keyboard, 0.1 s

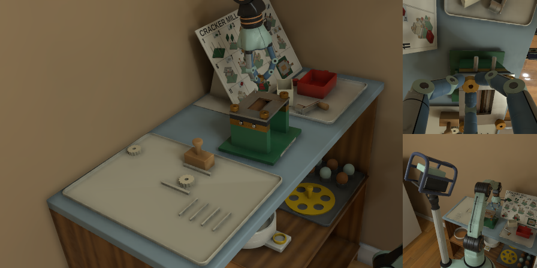R 116 544 1195, 10 99 -2, 48 -6 -87, 18, tips 0 -17 146, 16 7 146, -14 10 146. Base. Camera 713, -5 52 86, 100 9 0

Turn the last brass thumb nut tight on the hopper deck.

> a3 s3 q2 x15 thumb 0 -1 1 index 1 2 0 middle -2 0 1
